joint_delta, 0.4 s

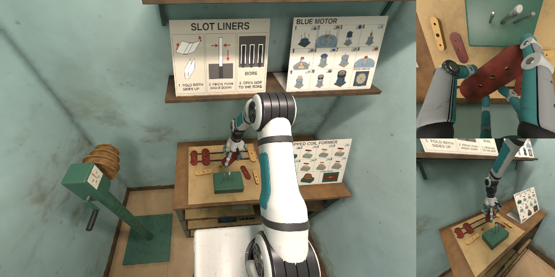R joints 2 50 94 0 35 -39, 628 -17 969, 1 0 -100, 80 60 1, 58, tips 0 -38 146, 94 -30 143, 19 29 146, -22 31 146, -94 -30 143. Torso joints 860. Base. Camera 23 181 1805, 67 -5 -74, -7 -100 0

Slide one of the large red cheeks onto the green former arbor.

R483398672494436845485t500520492i497501501m494483494r508483494l503501501 B500500500
